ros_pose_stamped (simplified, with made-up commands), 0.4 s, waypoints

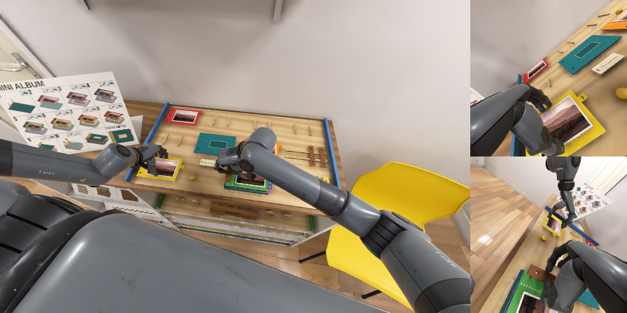R 416 149 58, 0 -3 -100, 0 100 -3, 6, tips 17 29 108, 25 59 109, 6 44 64, -13 42 57. L 370 427 42, 0 0 -100, -98 -19 0, 67, tips 17 -5 124, 27 -89 125, 6 -88 125, -16 -88 121. Base. Head 19 56. Camera 117 23 645, 53 18 -83, 32 -95 0
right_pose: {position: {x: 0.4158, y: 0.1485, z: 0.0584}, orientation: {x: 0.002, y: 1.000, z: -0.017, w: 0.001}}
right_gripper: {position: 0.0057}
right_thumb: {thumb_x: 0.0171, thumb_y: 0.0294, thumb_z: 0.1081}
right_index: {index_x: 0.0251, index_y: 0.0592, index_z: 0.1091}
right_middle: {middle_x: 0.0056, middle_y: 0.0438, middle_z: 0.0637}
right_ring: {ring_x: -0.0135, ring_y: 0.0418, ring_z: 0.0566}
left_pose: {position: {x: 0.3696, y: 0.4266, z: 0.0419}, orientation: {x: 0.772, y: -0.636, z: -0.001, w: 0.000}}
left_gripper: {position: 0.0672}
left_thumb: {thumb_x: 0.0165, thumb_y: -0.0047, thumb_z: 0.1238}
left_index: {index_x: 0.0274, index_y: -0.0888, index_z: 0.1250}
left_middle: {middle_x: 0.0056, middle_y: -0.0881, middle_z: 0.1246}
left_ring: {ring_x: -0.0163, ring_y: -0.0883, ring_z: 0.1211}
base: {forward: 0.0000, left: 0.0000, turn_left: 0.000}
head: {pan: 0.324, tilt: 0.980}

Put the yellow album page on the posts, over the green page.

right_pose: {position: {x: 0.4155, y: 0.1478, z: 0.0441}, orientation: {x: 0.001, y: 1.000, z: -0.017, w: 0.001}}
right_gripper: {position: 0.0000}
right_thumb: {thumb_x: 0.0183, thumb_y: 0.0382, thumb_z: 0.1047}
right_index: {index_x: 0.0241, index_y: 0.0514, index_z: 0.1049}
right_middle: {middle_x: 0.0056, middle_y: 0.0439, middle_z: 0.0637}
right_ring: {ring_x: -0.0133, ring_y: 0.0418, ring_z: 0.0565}
left_pose: {position: {x: 0.3700, y: 0.4258, z: 0.0339}, orientation: {x: 0.772, y: -0.636, z: -0.001, w: 0.000}}
left_gripper: {position: 0.0674}
left_thumb: {thumb_x: 0.0169, thumb_y: -0.0050, thumb_z: 0.1238}
left_index: {index_x: 0.0273, index_y: -0.0885, index_z: 0.1250}
left_middle: {middle_x: 0.0056, middle_y: -0.0883, middle_z: 0.1246}
left_ring: {ring_x: -0.0165, ring_y: -0.0885, ring_z: 0.1211}
head: {pan: 0.327, tilt: 0.979}
